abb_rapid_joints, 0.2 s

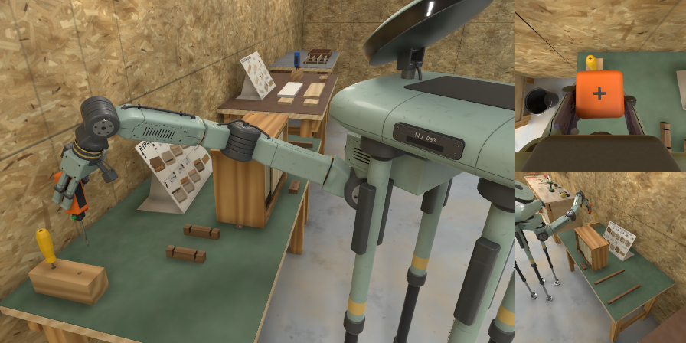R joints -38 107 -77 51 70 -89 50, 594 665 300, 41 36 -84, 63 -78 -2, 41. Torso joints 605. Base. Camera -295 719 731, 74 -51 -45, -58 -82 -2
MoveAbsJ [-38.5,106.8,-76.5,51.3,69.7,-88.8,49.6], vmax, fine, tool0;
g_MoveTo 41.4;
Set_torso [604.7];
Set_base [0.0,0.0,0.0];

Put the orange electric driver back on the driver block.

MoveAbsJ [-43.8,104.9,-79.1,44.3,67.5,-85.2,49.5], vmax, fine, tool0;
g_MoveTo 20.1;
Set_base [0.1,-0.1,0.0];
